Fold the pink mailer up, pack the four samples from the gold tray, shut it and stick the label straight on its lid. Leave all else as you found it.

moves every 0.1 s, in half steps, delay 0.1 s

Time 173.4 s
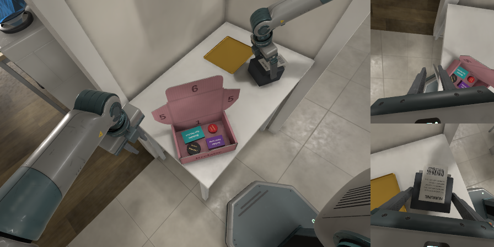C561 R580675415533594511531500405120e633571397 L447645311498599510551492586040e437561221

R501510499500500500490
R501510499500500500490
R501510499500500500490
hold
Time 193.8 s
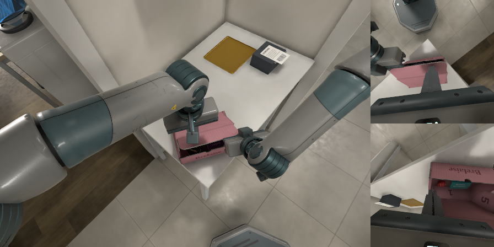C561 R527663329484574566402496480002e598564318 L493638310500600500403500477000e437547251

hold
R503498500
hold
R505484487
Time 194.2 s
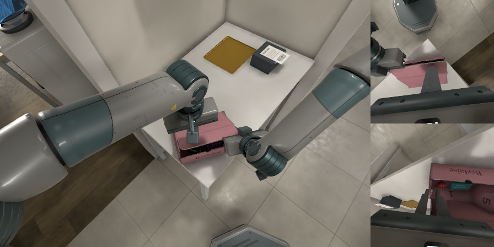C561 R527664330485575564402497481022e598564318 L493639310500600500403500477000e437547251

R508468473
R514450459e503464492
R523440451e510454490
R548444460493498498500e547450489
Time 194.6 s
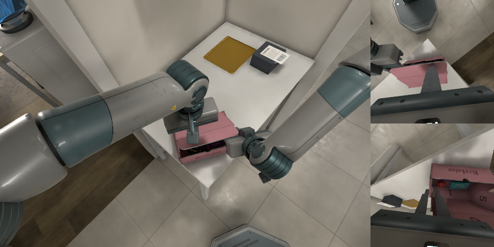C561 R528659326485575564402497481022e598561318 L493638310500600500403500477000e437547251

R577458480483498494500e595452490
R573474514473498489500e612456488
R543486542464498488500e594464486
R509492563458498487500e563474488
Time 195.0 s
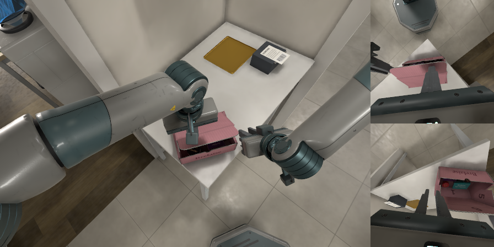C561 R539651322487581557402498480022e611551316 L493638310500600500403500477000e437547251

R492492571456498489500e534486493
R488492572458498490500e513500499 L496502496
R488492569458498490497 L496508493
R482494566458496490500 L498518486
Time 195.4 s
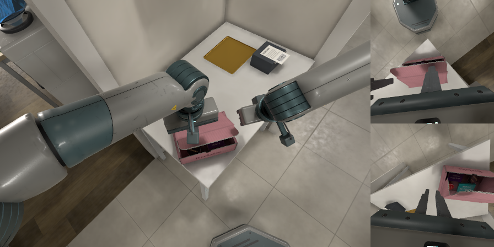C561 R539650335493594534402500479022e620548314 L493638310500600500403500477000e437547251

R471498563458496490491 L502528479
R447504555459498492500 L504536475
R424512547462498492489 L504538475
R403518534469498493500 L502532479
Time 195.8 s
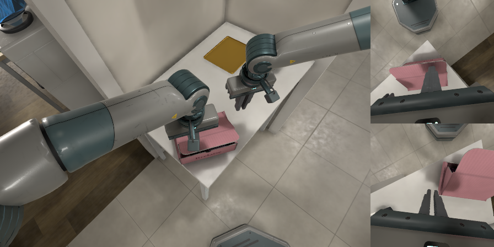C561 R535650347499600508403501478011e612555317 L494643307500600500403500477000e436548251

R389524522476500495500 L503524483
R384534508482500495500 L502514487
R380548492489500497500
R392560481 L502502496
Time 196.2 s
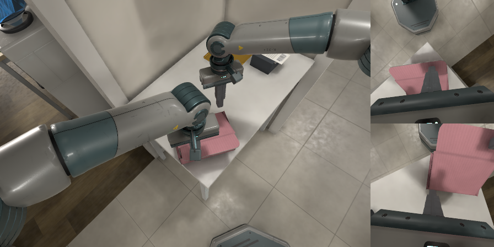C561 R518654352502600490403500477000e586568317 L494648305500600500403500477000e435550251

R420566482500500500500
R454558489
R482542495
R496524496
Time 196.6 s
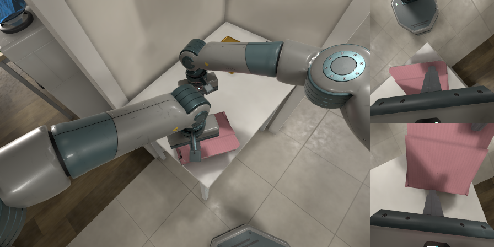C561 R500665350504599486403500477000e567580313 L494648304500600500403500477000e435550251

hold
R503508497
hold
hold
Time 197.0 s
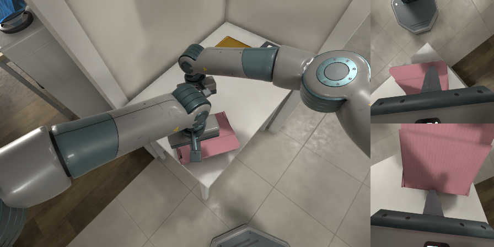C561 R499668349503599486403500477000e566582312 L494648304500600500403500477000e435550251

L504514493
L510532488
L518554481
L523566478
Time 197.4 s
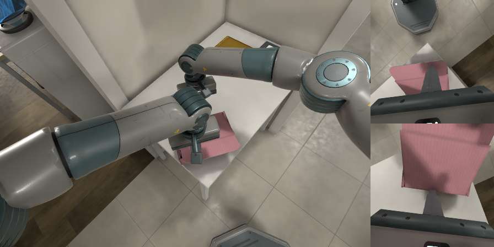C561 R499668349503599486403500477000e566582312 L495651303500600500403500477000e435552252

L529574475
L529578478e520540528
L522582479
R501504499 L513584482
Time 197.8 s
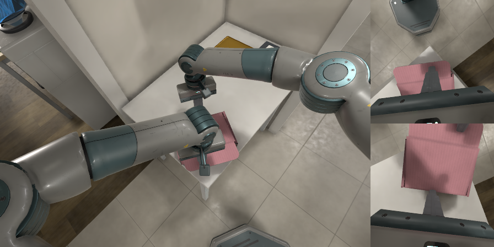C561 R499669349503599486403500477000e566582312 L499664300500600500403500477000e437558256

L508580482
L505578479
L505564482
L502542490
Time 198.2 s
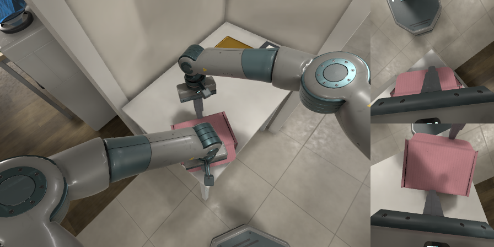C561 R499669349503599486403500477000e566582312 L501678297500600501403500477000e439566259

L502516496
L500492500
L498470504504500502500
L495454513508500503500
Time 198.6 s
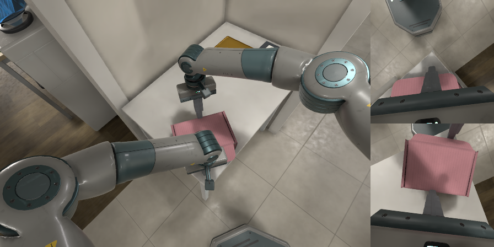C561 R499669349503599486403500477000e566582312 L501683295500600500403500477000e439569260

L494442525511500503500e499458490
L492440538511500503500e503456492
L490438551513500502500e503462492
L488442558513500502500
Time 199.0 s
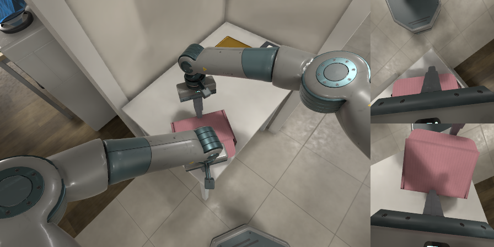C561 R498668350503599487403500477000e566582312 L500674298499600505403500477000e439563258

L488454560513500502500
L488470560511500503500
L487484559511500503500
L488492555511500503500
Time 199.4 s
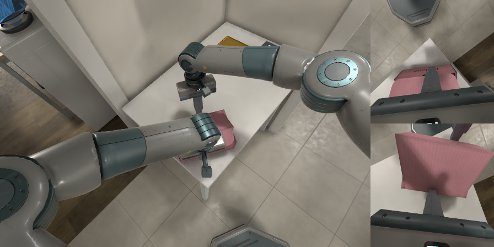C561 R498667350503599487403500477000e566581312 L498667307498599511403500477000e439559257

L492506541511500503500
L495516524511500503500
L498520510510500502500
L500516503507500502500
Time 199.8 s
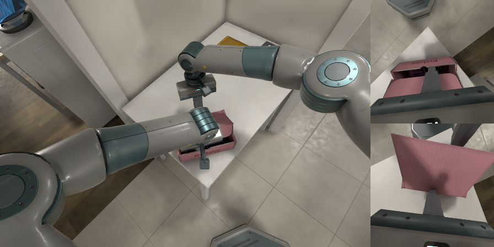C561 R498667350503599487403500477000e566581312 L497668315496598517403500477000e440560258

L500514503
hold
hold
R501494504
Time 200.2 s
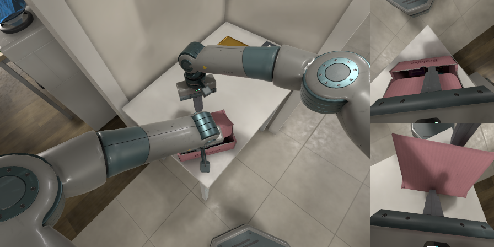C561 R498667350503599487403500477000e566582312 L497668315495598520403500477000e440560258

R500472511
R503456494503502500500
R509452469507504502500
R513474461
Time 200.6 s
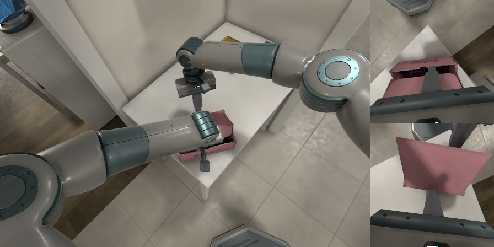C561 R498662350503599487403500478000e565580312 L497668315495598519403500477000e440560258

R509502472
R505518485e506500500
R503520492500500500500 L501514501503500500500
R503514494 L500504503510502502500
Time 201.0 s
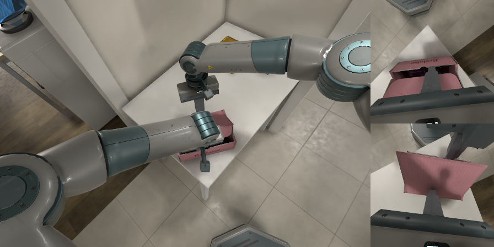C561 R500662345502599490402500479000e571574314 L497668315495598520403500477000e440560258

L498490504518504505500
R503512494 L496484501525504506500e496480490
R504516493 L499482496531502507500
R505520490 L502482487524500505500
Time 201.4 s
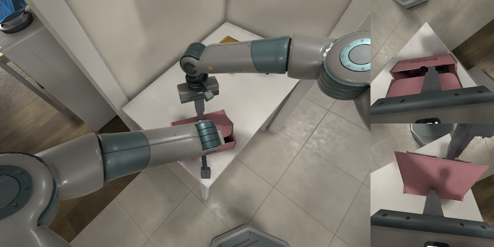C561 R500662345502599490402500479000e572574314 L496667315493595530402500479000e440558257

R505524490 L505484479
R505528490 L508480468500500500500
R505534490 L510476458493500498500e496478490
R506538489 L508466465493500498500e500470489
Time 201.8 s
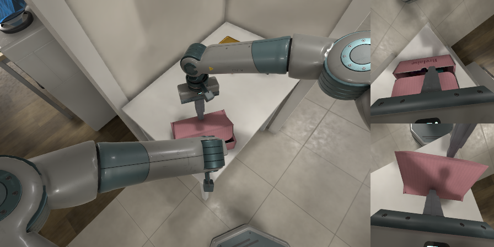C561 R500663345502599490402500479000e572574314 L497665310492593536402500479000e439556256

R506542489 L505458485
R506544489 L496464525
R505548487 L487476565504500502500
L483498579e511512512
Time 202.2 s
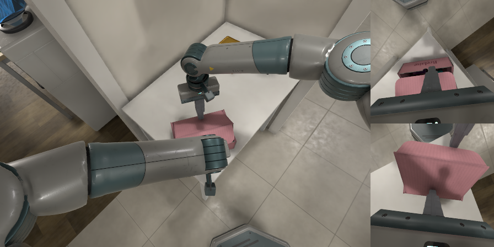C561 R500662345501600491402499479000e572574314 L498660308493594533402500479000e438552254

L487516570e512520516
L492528546506500500500
L495534524
R499498496500500500510 L501492499500500500500
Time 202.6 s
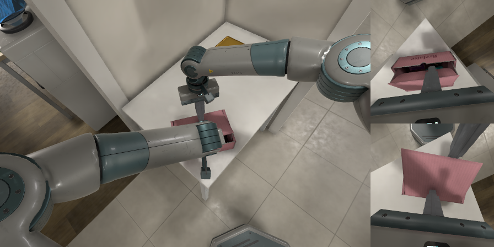C561 R500665345502600490402500479000e572575314 L496665317493594533402500479000e440555257

R500494492497500500505
hold
hold
hold
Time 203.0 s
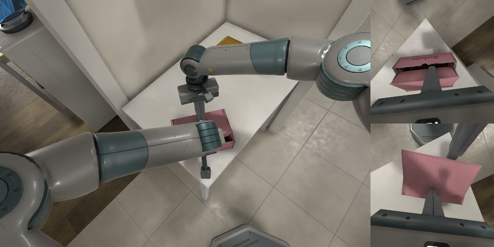C561 R499664345502599490402500479000e572575314 L496664317493594532402500479000e440555256

R502506493 L497498494507504502500
R503510492 L498498489511508503500
R503516492 L499498484513508502500
R503518492 L502498484e492500494
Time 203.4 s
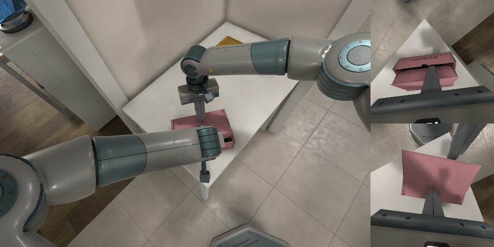C561 R500664345502599490402499479000e572575314 L496664316493593535402500481000e439555256

R503518492 L502498484e497498497
R503518494 L502496487
L502494487
L502494487499500501500
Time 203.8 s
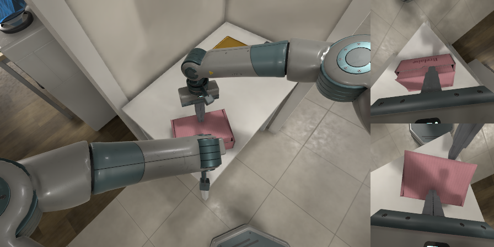C561 R500667344502599489402499479000e572576314 L496663313494592538401500483000e438554255

L502496490497500500500
hold
hold
hold
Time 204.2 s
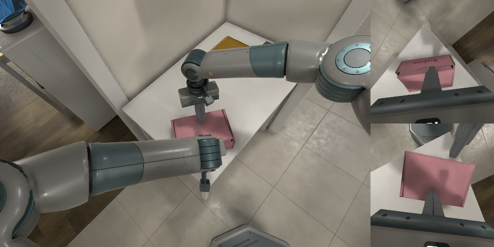C561 R500667344502599489402499479000e572576314 L496663311494593537401500483000e437554254

R503506497 L502484493
R503508497 L500470494497500500500
R503512497 L497472517
R501512499 L492486546497500500500e511496506
L491510555
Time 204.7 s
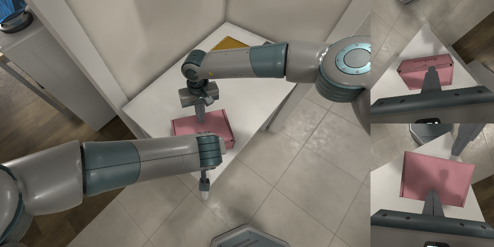C561 R500667344502599489402499479000e572576314 L496659312494593537401500483000e437551253

L493528548
L495544527
L498546513
L501534501
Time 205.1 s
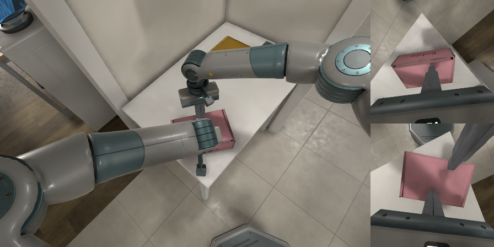C561 R500668344502599489402499479000e572577314 L494663320494593535401500483000e439555256

hold
hold
L501496499
L501476499
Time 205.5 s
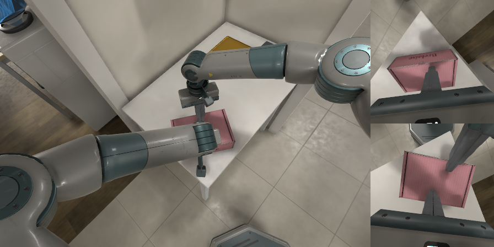C561 R500668344502599489402500479000e572577314 L494668320494593536401500483000e439558257

L502452490497500500500e499464487
L510424438480500497500e494438473
L519414389463500493500e487430463
L520434399465500495500
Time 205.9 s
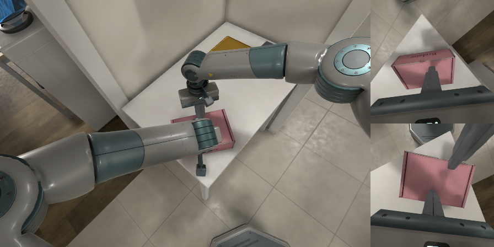C561 R500668344502599489402500479000e572577314 L495661317494594533401500483000e439552255

L512466442
hold
hold
hold
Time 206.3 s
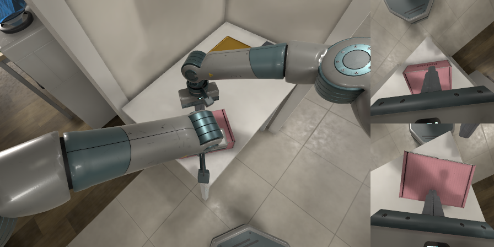C561 R500668344502599489402500479000e572577314 L497652305497598518401500483000e438545251

R501490499 L502482487500500500510
R503472497 L504468477
R514442495 L505468479
R530424497503500503507
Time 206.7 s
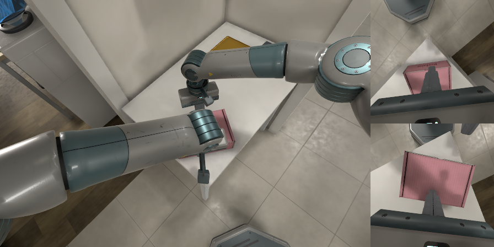C561 R500667344502599489402500479000e572576314 L497650303497598518401500483000e437544249

R556446519508504512500
R579482543513508523506
R596510558516512532500
R597518562516514534505 L501500501499502501500
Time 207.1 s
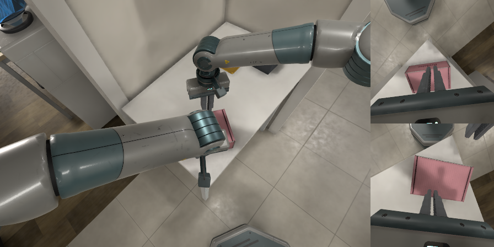C561 R508658347496600494402495481008e586568317 L498648302497598518401500483010e437542248

R597516562517516536500 L500498511497516503500
R596516561517518536504e651522500 L496496525496532504504
R596516561514518536500e647528490 L494494544493554507500
R597518562513520537504 L494494558491568508503
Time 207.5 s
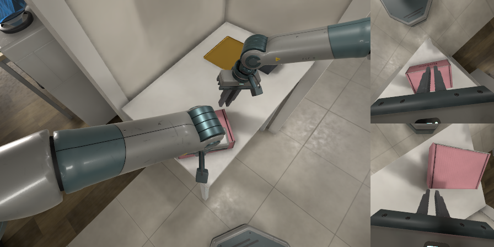C561 R525661359474596506404475489017e616569320 L498648304497599517400498492014e437544249

R597518565513520537500 L494494566490578510500
R599518564513522537505 L494496569490580510503
R599518564512522539500 L495494568491582508500
R600518565512524539504 L492494568491582505500
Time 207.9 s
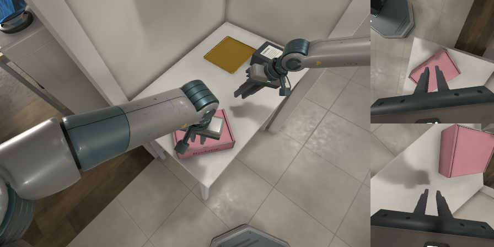C561 R543665371454587518411454498026e642576316 L496647316498599511407494536020e439550254

R601518567510526540500 L491494566491582505500
R594510571511526541500 L491496566490582504505e540540537
R553468582520530547500 L491494566491582503500
R507418595530532552500 L491492566493582501500
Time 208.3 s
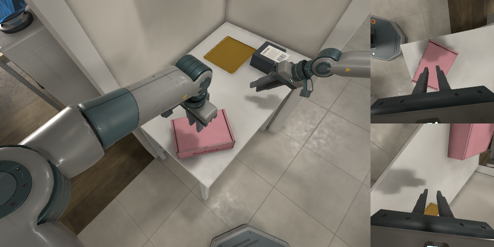C561 R559668381440574530424436506030e661589307 L495646327499600506432495573025e444557260

R477376596537534553500 L493494556494570500500
R477358590538532555500 L493496542496556501500
R489346579541530555500 L495498524499534501500
R509354565539528554500 L500498508500516500503
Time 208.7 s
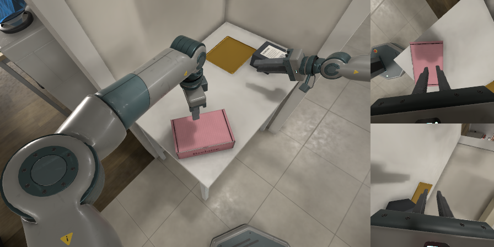C561 R561651401428541556453412504030e665592305 L494646339500600500476500597025e451563265

R540412542523520536500e513524488
R566484518504510519500e523526484
R583536504489504505500e530512477
R591556497483502502500e525496485
